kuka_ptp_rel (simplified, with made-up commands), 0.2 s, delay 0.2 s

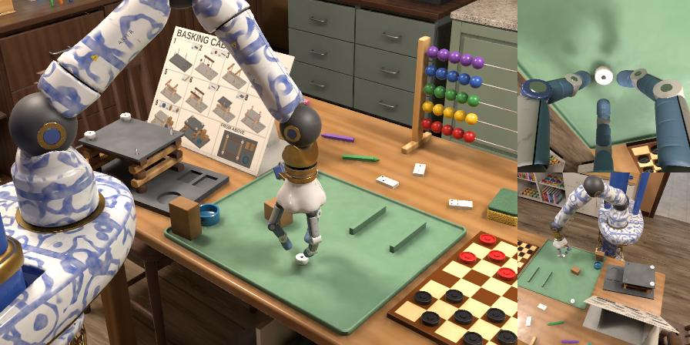R joints 37 47 -31 109 40 36 -23, 272 -386 54, 0 1 -100, 34 -94 0, 36, tips 0 -26 147, 23 13 146, -23 13 147. Torso joints 532. Base. Camera -785 -801 840, 79 37 -48, 41 -91 -4

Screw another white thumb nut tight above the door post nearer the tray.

PTP_REL {A1 0.56, A2 0.97, A3 0.74, A4 -0.31, A5 0.60, A6 -0.78, A7 -0.48}
GRIP(36.2)
